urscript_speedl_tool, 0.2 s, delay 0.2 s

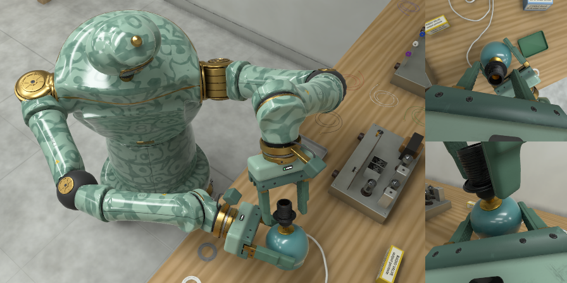R 159 722 297, 93 0 -36, -33 -40 -86, 83. L 139 655 334, 14 88 -45, -95 -1 -31, 62. Camera 839, 1 80 61, 100 -1 0

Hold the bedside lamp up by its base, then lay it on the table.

speedl(in_tool([0.000, 0.000, 0.000, 0.00, 0.00, 0.00]), a=5) # right
rq_move(86) # right
speedl(in_tool([-0.001, -0.001, -0.070, 0.00, 0.00, 0.00]), a=5) # left
rq_move(112) # left
